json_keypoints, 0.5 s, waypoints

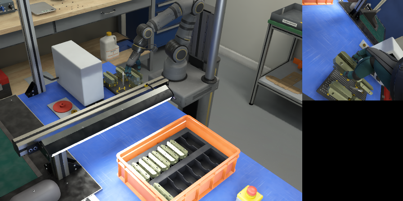R 360 8 155, -17 1 -99, 99 -1 -17, 36, tips 13 15 104, 18 63 105, 4 64 105. Base. Camera 1271 1123 1051, -55 -59 -59, -75 66 3
{"arm": {"points": [380.2, 6.0, 273.1, 332.6, 8.0, 159.5, 387.4, 7.5, 150.1], "thumb": [13.2, 15.4, 104.4], "index": [18.0, 63.3, 105.2], "middle": [3.9, 63.9, 105.0]}, "base": [0.0, 0.0, 0.000]}

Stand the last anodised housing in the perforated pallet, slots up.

{"arm": {"points": [405.3, -56.9, 205.3, 365.5, -55.8, 90.3, 405.5, -56.3, 83.6], "thumb": [17.1, 47.4, 93.4], "index": [17.0, 43.2, 99.2], "middle": [3.9, 53.9, 102.0]}, "base": [0.0, -0.2, 0.000]}
